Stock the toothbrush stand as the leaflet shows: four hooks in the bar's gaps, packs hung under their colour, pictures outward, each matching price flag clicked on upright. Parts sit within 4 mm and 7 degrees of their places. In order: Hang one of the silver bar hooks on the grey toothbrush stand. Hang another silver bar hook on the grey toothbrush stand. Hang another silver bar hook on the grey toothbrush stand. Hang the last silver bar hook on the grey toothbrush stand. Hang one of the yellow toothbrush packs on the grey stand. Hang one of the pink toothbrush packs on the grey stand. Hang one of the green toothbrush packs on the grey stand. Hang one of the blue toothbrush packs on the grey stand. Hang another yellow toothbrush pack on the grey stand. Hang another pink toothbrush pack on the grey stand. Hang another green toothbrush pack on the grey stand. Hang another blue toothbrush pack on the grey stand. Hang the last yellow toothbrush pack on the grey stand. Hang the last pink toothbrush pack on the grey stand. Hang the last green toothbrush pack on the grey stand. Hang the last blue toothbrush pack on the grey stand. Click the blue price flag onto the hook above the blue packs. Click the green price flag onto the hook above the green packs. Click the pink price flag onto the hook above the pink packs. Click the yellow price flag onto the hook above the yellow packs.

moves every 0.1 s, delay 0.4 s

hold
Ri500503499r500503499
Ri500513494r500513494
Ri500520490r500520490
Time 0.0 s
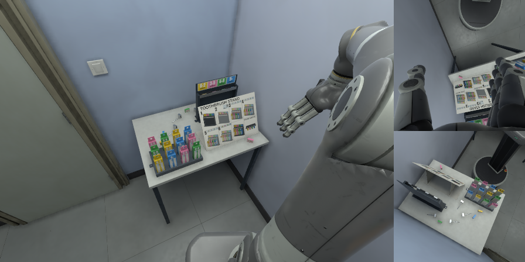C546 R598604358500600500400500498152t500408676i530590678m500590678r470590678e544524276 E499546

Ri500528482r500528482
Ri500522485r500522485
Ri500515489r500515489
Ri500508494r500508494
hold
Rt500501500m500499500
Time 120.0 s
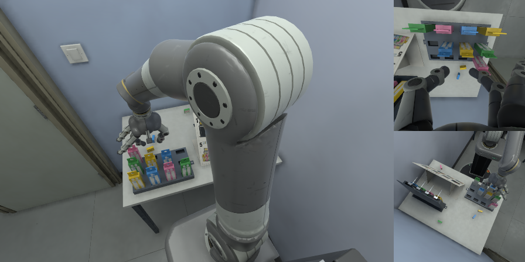C549 R446641357494599509404497472045t500465676i530623659m500533678r470624657e508523287 E477549

R500500500
R500500500
hold
hold
R500509499499500500500
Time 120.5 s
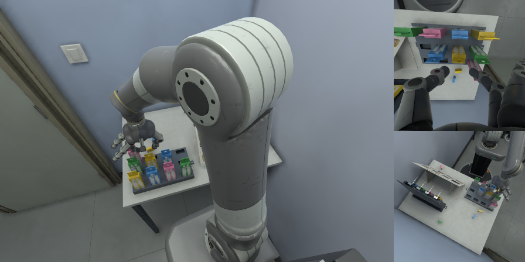C549 R442646354493599509404496472045t500465676i530623659m500533678r470624657e505523289 E477549

R500518499
R500521500
R501518500
R501515499500500500500
R500513500
R500508500
R500503500
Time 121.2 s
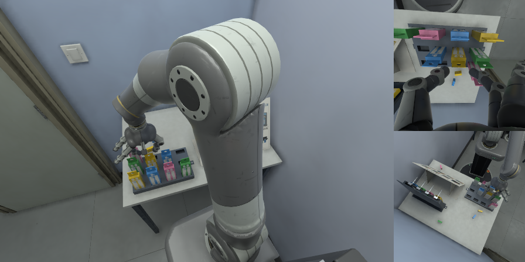C549 R442652353493599508404496472045t500465676i530623659m500533678r470624657e503524292 E477549

hold
hold
hold
Rt500505500i500502498m500494500
hold
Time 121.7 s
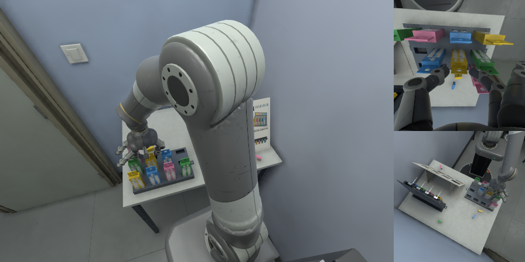C549 R442658353494599508404496472045t500465676i530623659m500533678r470624657e500526295 E477549

Rt500505500
Rt500502499m500498499
Rt500504499i500500499m500494498r500496503
Ri500498502r500493506
Ri500496503r500492506
Ri500498502r500492506
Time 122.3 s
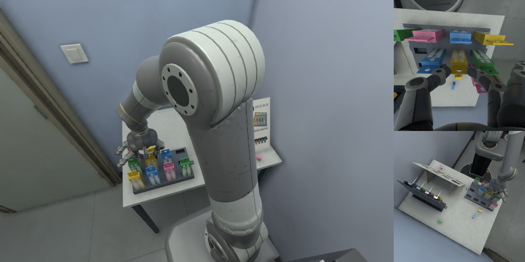C549 R442658353493599508404496472036t500469676i530622660m500528678r470624657e501526295 E477549

Ri500498501r500492506
Rr500494505
Ri500501499r500494504
R500495500
R500486500
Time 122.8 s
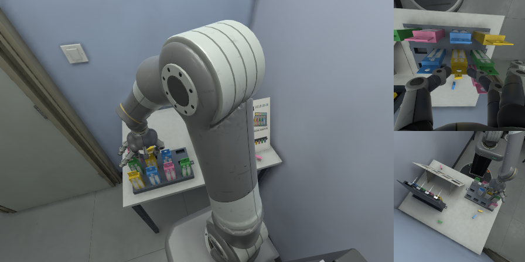C549 R442658353493599508404496472035t500470676i530615665m500527678r470615664e500526295 E477549

R500478500
R501473500
R500473505501500501500
R499476513502500503500
R503481524502500503500
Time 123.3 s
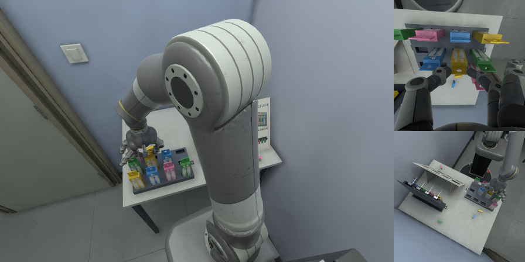C549 R442654353493599508404496472035t500470676i530611668m500527678r470608669e502525293 E477549

R510486537
R520490546499500499500
R530493550498500497500e493506522
R537494551498501497500e494507523
R540495550499502498500
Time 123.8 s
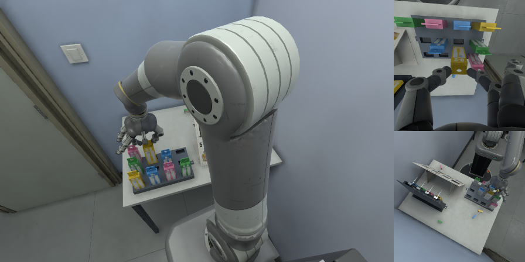C549 R443641361490599511404493471034t500470676i530611668m500527678r470608669e506523289 E477549

R543497549500502499500
R544498546500502499500
R546499542500504499500
R550501538501506500500
R554504532502508500500
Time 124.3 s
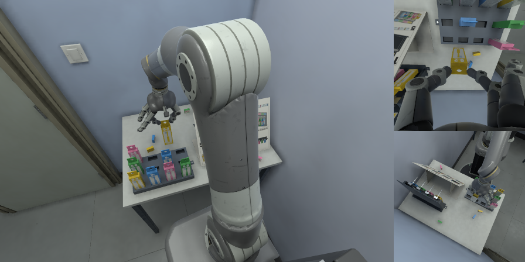C549 R461637389493599508404496473034t500470676i530611668m500527678r470608669e504527301 E477549

R557507526503509500500
R557511521503506500500
R554513518503500500500
R546513516501495500500
R534512514499491500500
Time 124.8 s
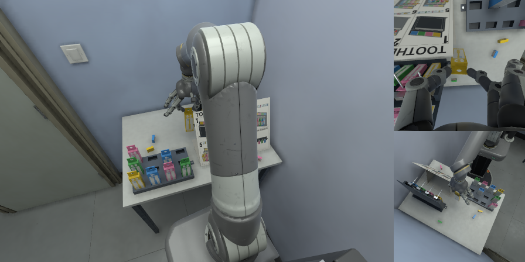C549 R489638410495599509402496483034t500470676i530611668m500527678r470608669e508531313 E477549

R522509511498490499500
R511505506499493499500
R504501503500497500500
R501499501500499500500
R500500500
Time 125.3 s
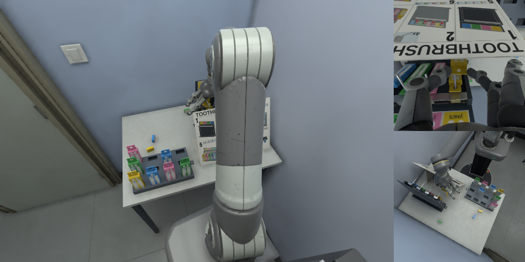C549 R514645419494599509403496477034t500470676i530611668m500527678r470608669e516535321 E477549

hold
hold
hold
R498501506501500500500m500496499
R496502512502499501500i500505496r500502499
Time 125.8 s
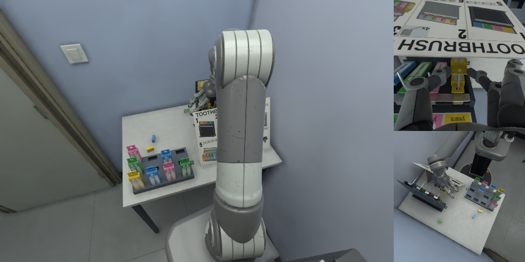C549 R515646420493599508404496472034t500470676i530611668m500527678r470608669e517537324 E477549

R495502516t500502500m500497500r500503498
R496500517501500500500i500506495r500504498
R495500517i500506495r500504498
R495500516i500507495m500497499r500503498
R496502512t500502499r500502498
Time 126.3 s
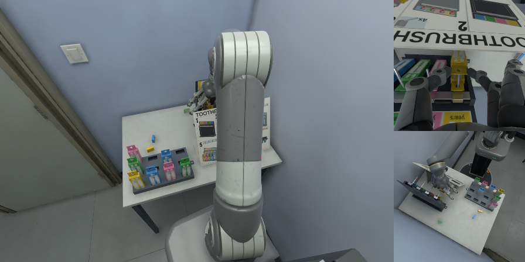C549 R514646424493599510404496471035t500470676i530612668m500527678r470609669e517538326 E477549

R498503508r500503498
R499502503i500504496r500502498
Ri500503497r500501499
Rm500498500r500501499
Rr500501499
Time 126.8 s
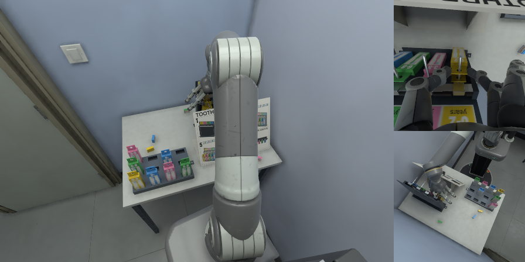C549 R512647432493599510404496471035t500470676i530616665m500528678r470613666e516542332 E477549

hold
hold
Rt500501500i500505496
Ri500502499m500499500
Rt500499500i500501500m500501500
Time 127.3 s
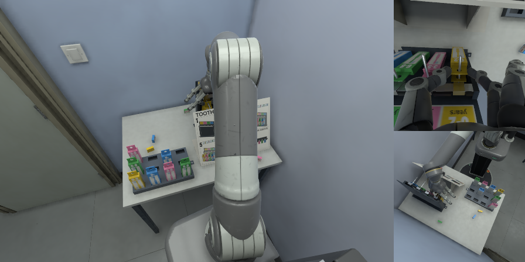C549 R512647432493599510404496471035t500470676i530614666m500528678r470616664e516543333 E477549

Rt500498500m500502500
Rt500496500m500504500
hold
Ri500504497m500503500r500503498
Ri500507494r500506496
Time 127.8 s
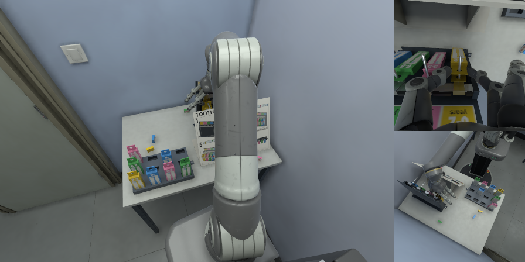C549 R512647432493599510404496471037t500469676i530615665m500529679r470616664e516543333 E477549

Ri500506495r500507495
Ri500505495r500505496
Ri500505496m500500499r500503497
hold
hold
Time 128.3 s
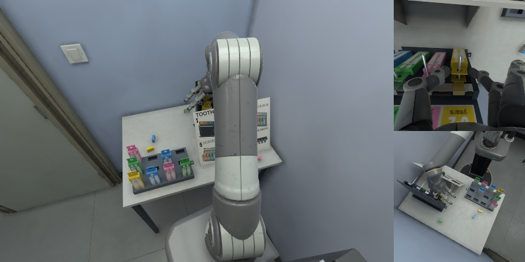C549 R512647432493599510404496471044t500466676i530617664m500533679r470620661e516543333 E477549

R500492498t500499500i500505495r500504496
R501484496i500504496
R500478493e496492490
R496478490i500503497
R485483484500500501500
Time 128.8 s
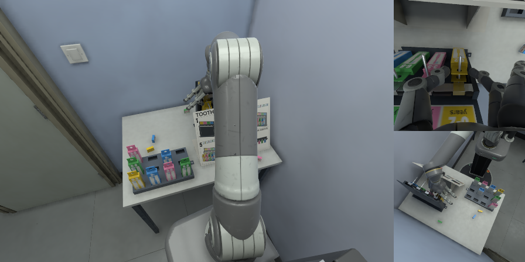C549 R512647432493599510404496471044t500466676i530621660m500533678r470621660e516543333 E477549

R474488478500500502500
R461493471500500502500i500503497
R453498467500500502500
R449501465500500502500i500503497
R449502464500500502500i500503497
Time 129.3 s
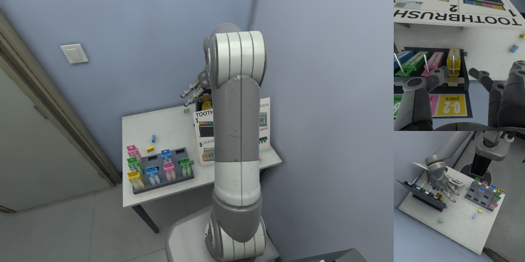C549 R508637426492599511404495471045t500465676i530620662m500533678r470622660e515538326 E477549

R449502464500500503500i500503497
R449503465500500503500i500503497
R449503465500500502500i500504496
R449503465501500502500
R448503465501500503500i500506495
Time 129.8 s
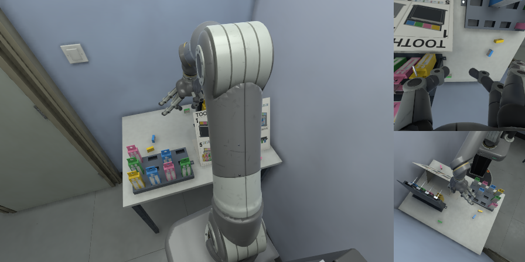C549 R481636407488599512404492472045t500465676i530617664m500533678r470622660e510530312 E477549

R449504465500500503500
R449504466500500502500
R449504465500500502500i500505496
R450505465501500503500i500505496
R453508467501500503500i500505496
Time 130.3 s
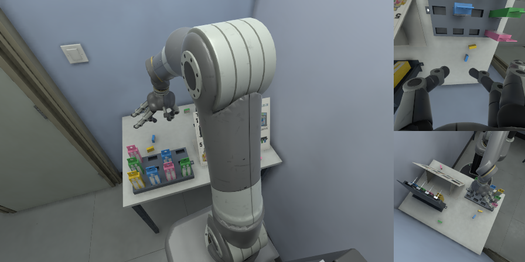C549 R452638388484598514405488472045t500465676i530616664m500533678r470622659e506526301 E477549

R462511474500500503500i500505496
R472512481
R484510489500500502500
R493508495
R498504498i500502498
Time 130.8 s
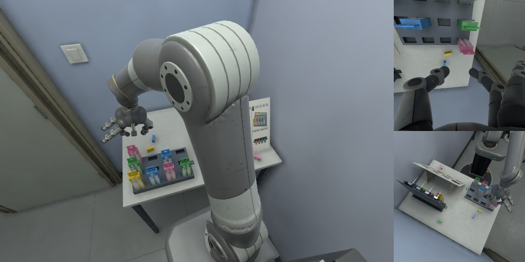C549 R425642369480597515405485472045t500465676i530622659m500533678r470622659e500526297 E477549

hold
R500500500
hold
Ri500503497
hold
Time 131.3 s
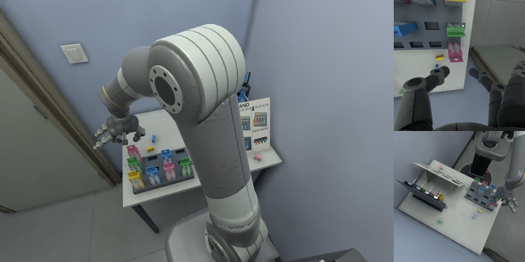C549 R419646365478596515405483473045t500465676i530623659m500533678r470622659e496528298 E477549

hold
R501509500500499500500
R501518499
R501520499
R501519499
R500516500501500500500
R500513500
R500508499
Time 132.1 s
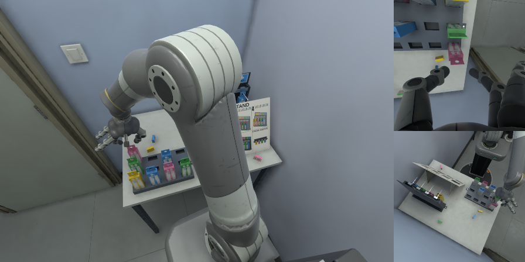C549 R419650365478596514406483472045t500465676i530622659m500533678r470622659e495528299 E477549

hold
R501500500
hold
hold
hold
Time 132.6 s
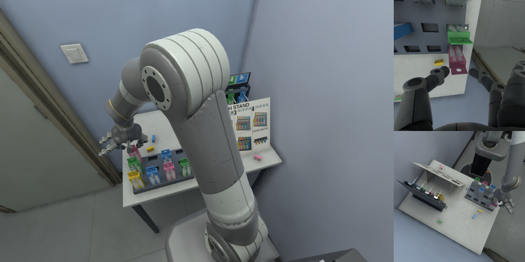C549 R419658365478596515406483472045t500465676i530622659m500533678r470622659e492530302 E477549

Rt500505500i500502498m500496500r500503497
hold
Rt500505500m500496500
Rt500505500m500496500r500503497
Rt500501500m500499500
Rt500503499i500501499m500495499r500501499
Rt500502499i500498502r500499501
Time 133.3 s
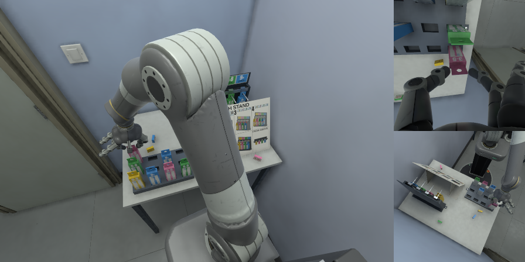C549 R419658365478596515406483472040t500468676i530622660m500530678r470622660e492530302 E477549

Rt500503499i500496503m500494499r500497502
Rt500503499i500496503r500497502
Rr500497502
Ri500495503r500494504
R500495500i500495503r500493505
R500486500i500495504
R500477500i500495503r500495503
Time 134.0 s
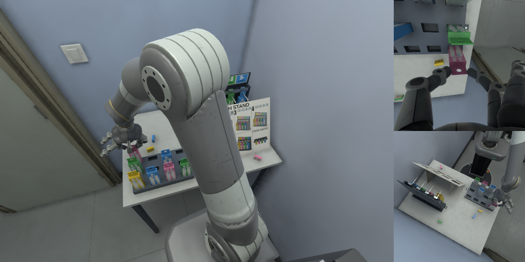C549 R419658365478596515406483472035t500470676i530617664m500528678r470617664e492530302 E477549

R500472500
R504471503i500499501
R512473508i500499500
R525478516
R539482525i500499500
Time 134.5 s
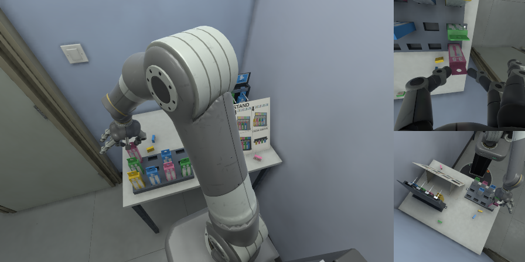C549 R419651365478596515406483472035t500470676i530610669m500528678r470609669e494529300 E477549

R549485531
R553488534500501500500
R554490535
R555490536
R555490535500501499500
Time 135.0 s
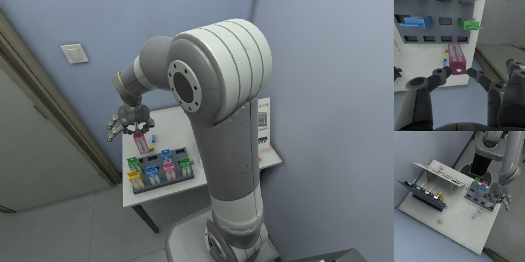C549 R433638373478596515406483472035t500470676i530608669m500528678r470608669e502525295 E477549

R556491535
R556492533500502500500e506503511
R557492532
R558493528502503500500
R561495524503504500500
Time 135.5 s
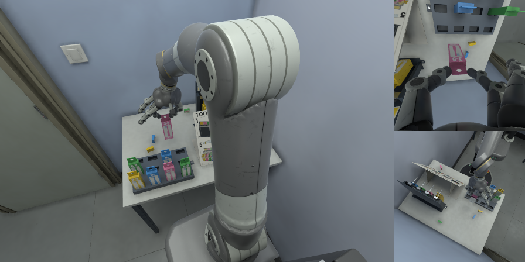C549 R463632392478596516405483473035t500470676i530608669m500528678r470608669e510525297 E477549

R562498520502504498500
R563500518501505496500
R559505518497505495500
R554511520492504495500
R545521522491502497500
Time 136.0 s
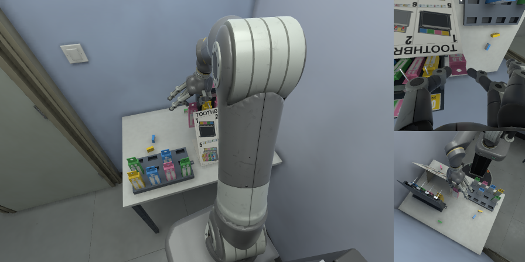C549 R496628408478596519404483477035t500470676i530608669m500528678r470608669e515526303 E477549

R538531523494501501500
R531531519500497503500
R523524514506492504500
R514514509508491503500
R506506504506494502500
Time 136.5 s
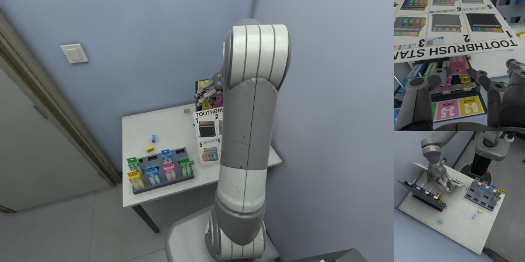C549 R525635419485598510402487484035t500470676i530608669m500528678r470608669e520532317 E477549

R502502502
hold
R500500500501500500500
hold
hold
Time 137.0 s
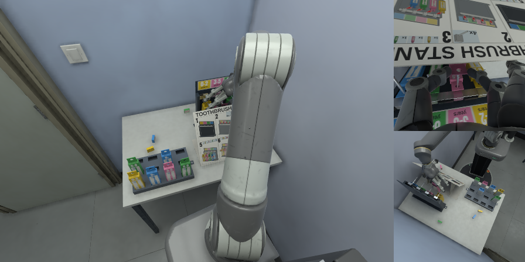C549 R534645425478596515406483472035t500470676i530608669m500528678r470608669e528539327 E477549

hold
R498501506500499500500m500496499r500501500
R496503513t500502500i500501499r500502499
R494503517i500502499m500497499r500503498
R494501518i500504498r500503498
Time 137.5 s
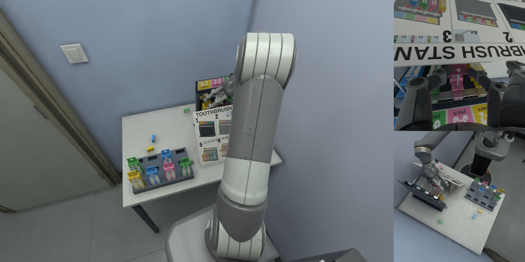C549 R534645425478596516406483472035t500470676i530608669m500528678r470608669e528538327 E477549

R495499517i500504498r500504497
R495500517i500503498
R496502513i500502498r500503498
R497503508m500498499
Ri500502499r500502499
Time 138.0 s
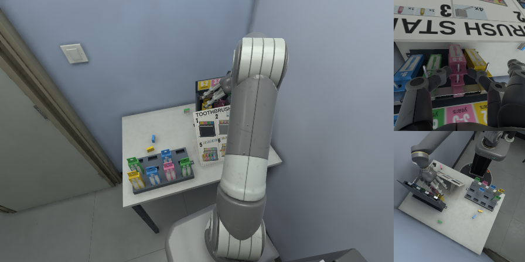C549 R532646433478596515406483471035t500470676i530612667m500528678r470611668e528542332 E477549

R500501500i500502499r500501499
Rr500501499
R500500500
hold
hold
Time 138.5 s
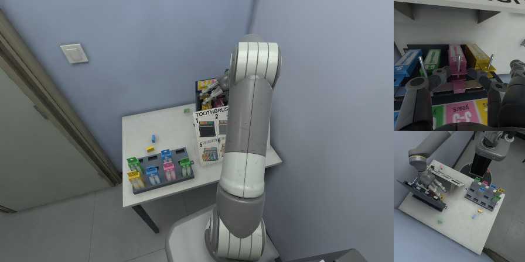C549 R530647438478596515406483471036t500470676i530615665m500529678r470615665e528546336 E477549

Rt500501500m500498500
Rm500499500
Rt500499500m500501500
Rt500498500m500502500
Rt500496500m500503500
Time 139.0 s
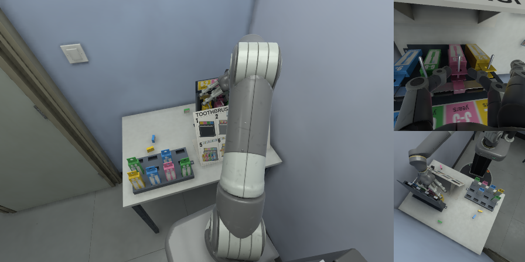C549 R530647438478596516406483471036t500470676i530616665m500529678r470616664e528546336 E477549

Rt500497500
Rt500497500i500503497m500501500r500503498
Ri500506495m500501500r500506495
Ri500507494r500507495
Ri500506495r500506495
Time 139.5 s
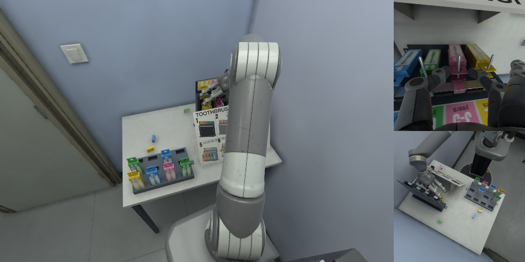C549 R530647438478596516406483471041t500467676i530616665m500531678r470616664e528546336 E477549

Ri500504497
Ri500503498
Rr500501499
R500499500m500501500
R501491498
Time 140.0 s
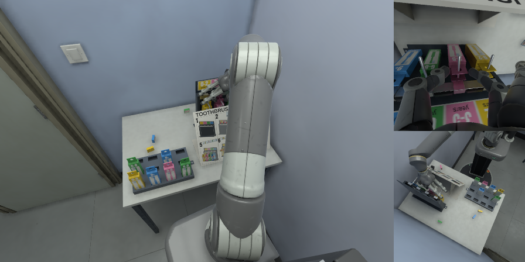C549 R530647438478596516406483471044t500465676i530622659m500532678r470623658e528546336 E477549

R501483495e495493493
R499477492500499499500
R493476489
R481479483499499500500
R466484476499498500500
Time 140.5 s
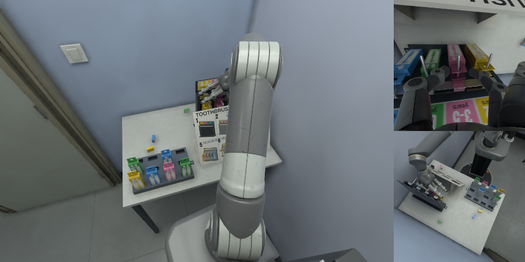C549 R531644437478596516406483471045t500465676i530625657m500533678r470624657e528545335 E477549

R453489470500498500500
R445493466500497500500
R443495465499497500500
R443497466499497500500
R443498466499497500500
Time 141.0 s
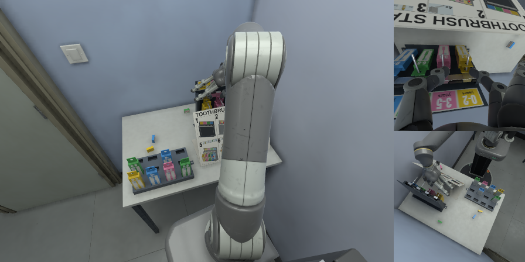C549 R520634428478596515407484469045t500465676i530625657m500533678r470624657e523538326 E477549

R444499464499497500500
R446500462
R447502460
R450504457
R451506454499501501500
